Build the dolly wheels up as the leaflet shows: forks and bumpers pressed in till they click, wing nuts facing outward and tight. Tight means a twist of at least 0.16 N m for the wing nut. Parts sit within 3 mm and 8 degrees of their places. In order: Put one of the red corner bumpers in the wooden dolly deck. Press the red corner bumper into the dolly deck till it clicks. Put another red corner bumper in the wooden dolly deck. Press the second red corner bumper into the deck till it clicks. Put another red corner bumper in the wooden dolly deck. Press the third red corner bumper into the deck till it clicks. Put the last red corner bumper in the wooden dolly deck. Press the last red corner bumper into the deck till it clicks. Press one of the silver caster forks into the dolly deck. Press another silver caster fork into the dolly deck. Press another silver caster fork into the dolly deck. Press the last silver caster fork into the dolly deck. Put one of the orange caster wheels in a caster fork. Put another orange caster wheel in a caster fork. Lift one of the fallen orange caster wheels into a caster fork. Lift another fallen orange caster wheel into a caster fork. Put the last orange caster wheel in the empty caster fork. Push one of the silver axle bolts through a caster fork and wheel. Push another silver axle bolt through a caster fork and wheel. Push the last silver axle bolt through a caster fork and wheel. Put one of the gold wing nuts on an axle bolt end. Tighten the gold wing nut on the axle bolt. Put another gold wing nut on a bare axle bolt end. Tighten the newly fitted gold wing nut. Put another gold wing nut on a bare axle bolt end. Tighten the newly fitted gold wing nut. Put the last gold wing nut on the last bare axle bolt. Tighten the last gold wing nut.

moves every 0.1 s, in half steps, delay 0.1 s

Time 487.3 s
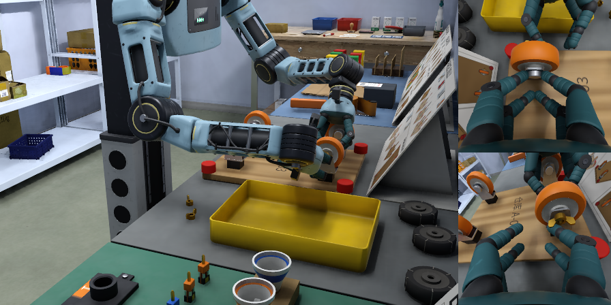C520 R542602516519549585592522466034t519475631i519525631m481525631r481474631e460571499 L560601532476577440407500537017t518517631i519484631m481494630r481507630e531566629

R532462489 Li498506498
R538478488 Li498506499
R541494486i500503501 Li498506498
R532512489i500506501 Li498506498
R521524493i500509502 Li498506498
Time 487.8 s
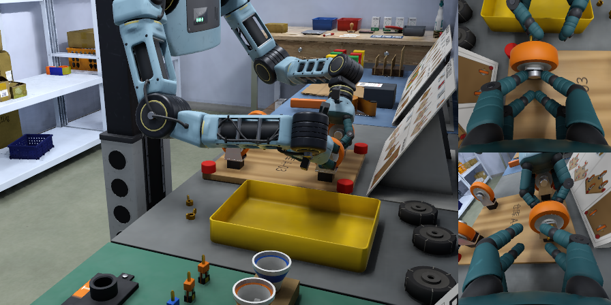C520 R547597514519549585592521467024t519475631i519515629m481525631r481474631e466569497 L560601532476577440407500537017t518516631i519483631m481494630r481507630e531566629

R504536499i500510502 Li498506498
R493538503i500511502 Li498506498
R489532504i500512502 Li498506498
R489522504i500511502 Li498506498
Li498506499
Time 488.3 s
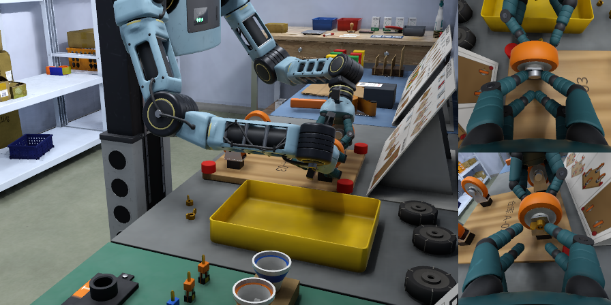C520 R549603513520549585592521467035t519475631i519526631m481525631r481474631e468569497 L560601532476577440407500537017t518516631i519484631m481494630r481507630e531566629

Li498506499
Ri500501500 Li498506499
Ri500498500 Li498506498
Ri500497500 Li498506498
Ri500495499 Li498506498
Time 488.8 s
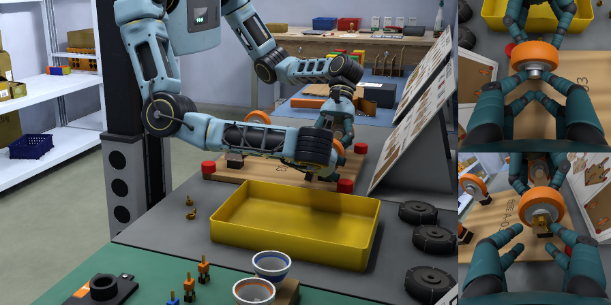C520 R548604514520549585592521467040t519475631i519531632m481525631r481474631e468569497 L560601532476576440407500537017t518517631i519484631m481494630r481507630e531566629

Ri500495499 Li498506498
R496500499i500494499 Li498506498
R485508506i500494499 Li498506498
R472516512i500493499 Li498506498
R461514516 Li498506498
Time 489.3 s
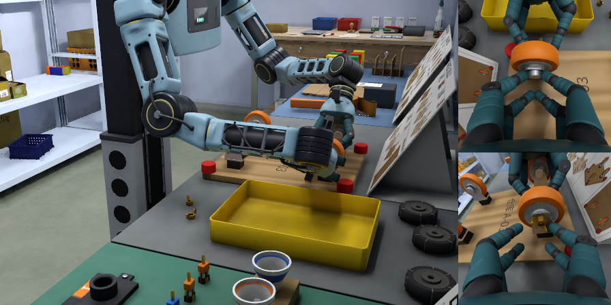C520 R548604514520549585592521467038t519475631i519529632m481525631r481474631e467569497 L560601532476576440407500537017t518517631i519484631m481494630r481507630e531566629

R459504516i500492499 Li498506498
R463488515i500492499 Li498506498
R472476510 Li497506498
R487464504i500492498 Li497506498
R502458498 Li497506498
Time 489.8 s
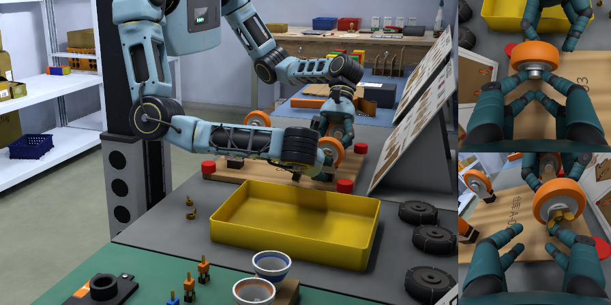C520 R542604516520549585592521466035t519475631i519527631m481525631r481474631e460572499 L560601532476577440407500537017t518517631i519484631m481494630r481507630e531566629

R517458492 Li497506498
R530462490i500494499 Li497506498
R536472487 Lt501497499i497506499
R540488488i500502501 Li497506499
R536506487i500507502 Li497506498
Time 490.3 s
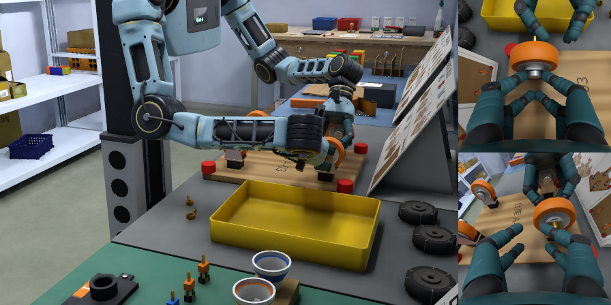C520 R545597515519549585592522467024t519475631i519515629m481525631r481474631e463570498 L560601532476577440407500537017t518516631i519483631m481494630r481507630e531566629

R526520490i500510503 Li497506498
R513532496i500512503 Li497506498
R498538500i500513503 Lt500497499i497506498
R493532503i500515503 Li497506498
R491526503i500516503 Li498506498
